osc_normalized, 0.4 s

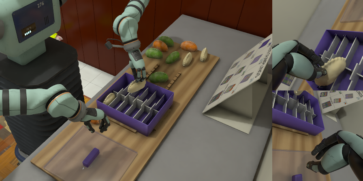R 518 -181 127, 0 0 -100, 62 78 0, 15, tips 13 26 105, 18 53 106, 3 53 105. L 506 86 148, 0 0 -100, -92 40 0, 1, tips 13 -32 104, 18 -46 105, 3 -47 105. Base. Camera 928 -603 842, -38 62 -68, 85 53 1

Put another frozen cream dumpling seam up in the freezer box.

[0.000, 0.000, 0.000, 0.000, 0.000, 0.000, 0.64, 0.000, 0.000, 0.000, 0.000, 0.000, 0.000, 0.000, 0.000, 0.000, -0.213, -0.350, -0.033, 0.001, -0.006, 0.456, 1.00, 0.000, 0.000, 0.000, 0.000, 0.000, 0.000, 0.000, 0.000, 0.000, 0.000, 0.000, 0.000]
